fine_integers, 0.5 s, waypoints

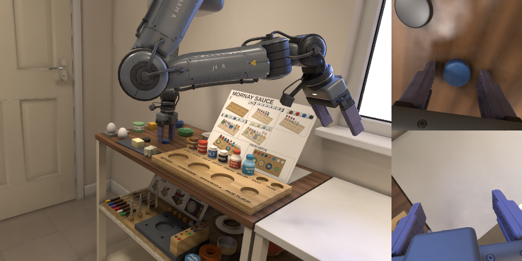R 372 -263 294, 61 -4 -79, 5 -100 9, 94. L 37 436 22, 0 0 -100, 81 59 0, 57. Base. Camera -137 -888 453, 22 94 -27, 98 -20 9
37243,-26264,29430,29102,1173,9920,9400,3711,43580,2250,14159,27987,-46,5698,0,0,0

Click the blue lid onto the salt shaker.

37282,-26232,29416,29105,1176,9927,9400,3694,43558,1474,14162,28024,-27,2398,-1,12,7
